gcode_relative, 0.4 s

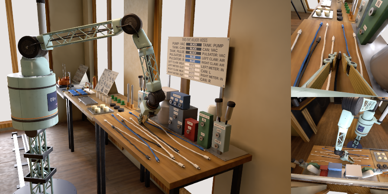R 707 242 30, -35 61 -71, 87 50 0, 24. Base. Camera 947 -1480 639, -12 96 -24, 99 13 2

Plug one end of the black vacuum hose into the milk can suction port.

G91 G1 X0.6 Y-0.2 Z-0.2 A0.1 B0.1 C0.0 S0.0
